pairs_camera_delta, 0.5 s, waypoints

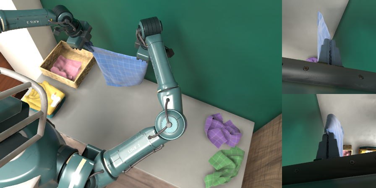R 22 -145 916, -3 28 96, -35 89 -28, 2. L -217 -199 1011, 32 39 86, 36 -89 28, 2. Base. Camera 1911, 5 -48 -88

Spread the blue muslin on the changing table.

R: position x=-7 y=+8 z=+43 rotation rx=+0.2 ry=+0.5 rz=-0.4 grip=-2 | L: position x=-14 y=-32 z=-19 rotation rx=+5.5 ry=-12.0 rz=+5.2 grip=+3 | base forward=+0 left=+0 turn_left=+0.0
